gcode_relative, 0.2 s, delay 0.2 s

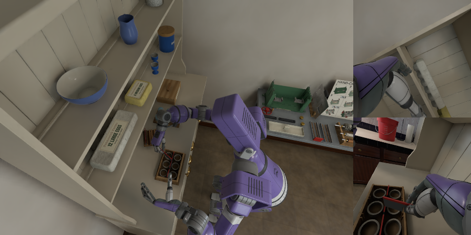R 514 -13 115, -25 20 -95, 40 91 8, 0, tips 16 40 124, 24 54 125, 6 52 125, -10 43 56. L 439 258 394, 54 -83 11, -84 -53 12, 96, tips 15 12 123, 21 -106 124, 4 -106 125, -13 -107 122. Base. Camera 294 497 1197, 14 -58 -80, -97 -24 0

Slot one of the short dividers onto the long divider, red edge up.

T1 G91 G1 X-15.5 Y23.8 Z-8.5 A-0.5 B-0.1 C7.0 S0.0
